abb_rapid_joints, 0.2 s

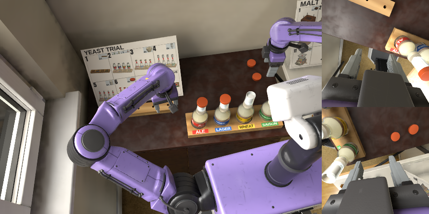R joints 149 20 18 104 -16 -64 -30, 500 -220 228, 1 0 -100, 97 -26 1, 60. L joints 143 47 38 118 -40 -82 74, 441 219 226, 0 0 -100, 0 -100 0, 60. Torso joints 746. Base. Camera -78 251 1193, 48 -1 -88, -22 -97 -11
T_ROB_R: MoveAbsJ [149.0,20.1,18.5,104.1,-16.0,-63.7,-30.4], vmax, fine, tool0;
T_ROB_R: g_MoveTo 60.5;
T_ROB_L: MoveAbsJ [142.8,47.0,38.1,118.1,-39.7,-81.5,73.6], vmax, fine, tool0;
T_ROB_L: g_MoveTo 60.0;
Set_torso [746.0];
Set_base [0.0,0.0,0.0];

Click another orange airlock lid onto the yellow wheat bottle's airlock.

T_ROB_R: MoveAbsJ [149.2,19.9,18.6,104.3,-15.9,-63.6,-30.2], vmax, fine, tool0;
T_ROB_L: MoveAbsJ [143.0,47.4,37.9,118.3,-39.8,-81.5,73.4], vmax, fine, tool0;
Set_base [0.0,0.0,-3.5];
